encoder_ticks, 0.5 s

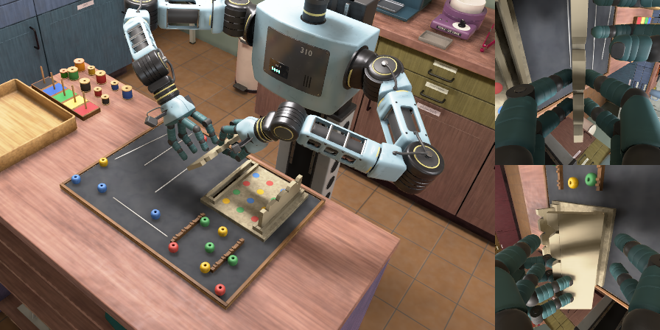R joints 94 50 -91 106 -59 55 -44, 467 -36 154, 1 70 -71, 2 -71 -70, 76, tips 18 -46 131, 19 46 131, -19 46 131, -19 -46 131. L joints 69 50 -67 122 -80 60 -25, 395 2 144, 0 -72 -70, -2 -70 72, 5, tips 19 11 130, 19 -10 131, -19 -10 131, -19 11 131. Torso joints 686. Base. Camera 1174 576 949, -62 -41 -67, -61 79 8
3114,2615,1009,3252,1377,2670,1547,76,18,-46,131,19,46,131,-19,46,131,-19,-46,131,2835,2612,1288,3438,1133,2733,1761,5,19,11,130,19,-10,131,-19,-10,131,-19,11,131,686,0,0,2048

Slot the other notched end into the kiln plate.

3131,2753,1029,3361,1242,2661,1354,75,18,-46,131,19,45,131,-19,45,131,-19,-46,131,2946,2522,1227,3414,1086,2911,1888,0,19,-4,123,19,13,118,-19,13,118,-19,-14,117,686,0,0,2048
